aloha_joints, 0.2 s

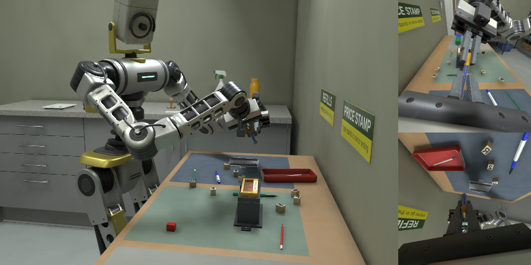R joints 54 15 -45 88 -96 76 111, 470 66 1034, -4 79 -61, -85 -35 -39, 12. L joints 20 35 -14 104 -80 64 -68, 466 111 1014, 26 -93 -27, -96 -21 -20, 11. Torso joints 449. Base. Camera 885 -1071 1262, -46 87 -20, 88 47 0
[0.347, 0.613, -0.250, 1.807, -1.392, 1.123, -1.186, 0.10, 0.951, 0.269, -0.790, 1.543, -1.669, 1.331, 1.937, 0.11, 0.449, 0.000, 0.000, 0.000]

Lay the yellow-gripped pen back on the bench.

[0.345, 0.613, -0.251, 1.809, -1.399, 1.118, -1.182, 0.00, 0.940, 0.265, -0.776, 1.542, -1.670, 1.334, 2.418, 0.07, 0.449, 0.000, 0.000, 0.000]
